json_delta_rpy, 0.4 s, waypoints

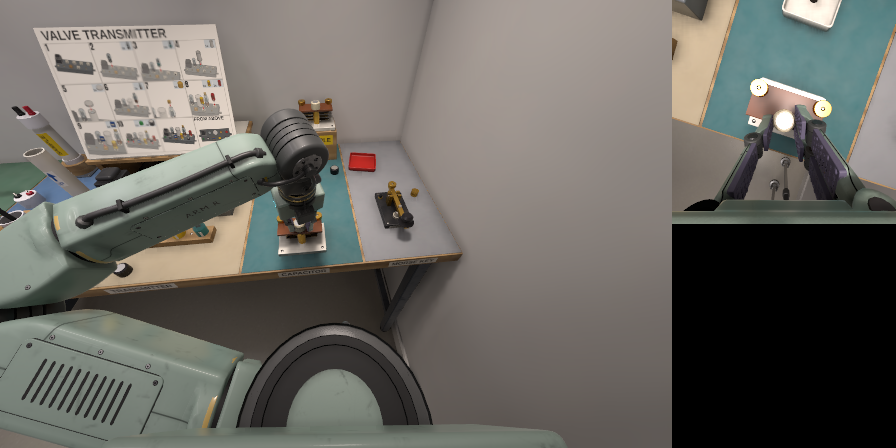R 567 80 91, 29 12 -95, 40 -92 0, 26. Base. Camera 233 -1 482, 64 -1 -76, -1 -100 0

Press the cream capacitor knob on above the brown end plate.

{"arm": {"position": {"x": 0.0, "y": -0.1, "z": -5.9}, "grip": 0.01}, "base": {"forward": -0.1, "left": 0.1, "turn_left": 0.0}}
